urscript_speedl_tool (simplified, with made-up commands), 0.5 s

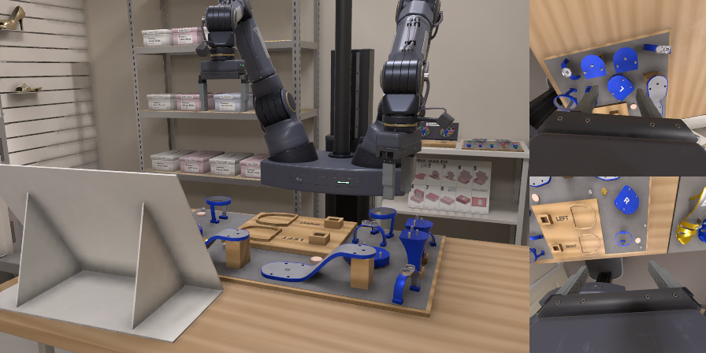R -110 91 1286, 0 100 0, -91 0 41, 110. L 266 240 944, 0 100 0, -65 0 -76, 68. Base. Camera 1199, 0 22 98, 100 2 0

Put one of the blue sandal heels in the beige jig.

right: speedl(in_tool([0.000, 0.000, 0.000, 0.00, 0.00, 0.00]), a=5)
right: rq_move(0)
left: speedl(in_tool([0.082, 0.024, 0.085, -0.01, 0.01, -0.48]), a=5)
left: rq_move(97)
set_base([0.000, 0.000, 0.000])
